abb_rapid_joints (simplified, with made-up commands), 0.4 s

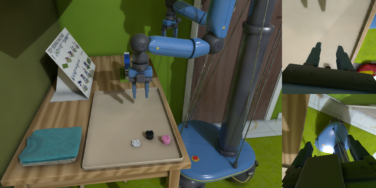R joints 12 -15 127 0 -112 27, 326 -266 158, 0 1 -100, -63 -78 0, 94. L joints 30 -2 105 0 -102 76, 376 384 100, 0 0 -100, -96 -27 0, 41. Torso joints 748. Base. Camera 194 1153 574, 20 -84 -51, -98 -22 -2
T_ROB_R: MoveAbsJ [11.9,-14.7,126.7,0.3,-112.3,27.2], v10, fine, tool0;
T_ROB_R: g_MoveTo 94.0;
T_ROB_L: MoveAbsJ [29.7,-2.4,104.6,0.2,-102.0,75.9], v10, fine, tool0;
T_ROB_L: g_MoveTo 41.4;
Set_torso [747.5];
Set_base [0.0,0.0,0.0];

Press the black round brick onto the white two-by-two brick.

T_ROB_L: MoveAbsJ [44.9,1.0,98.0,-0.2,-98.7,60.1], v300, fine, tool0;
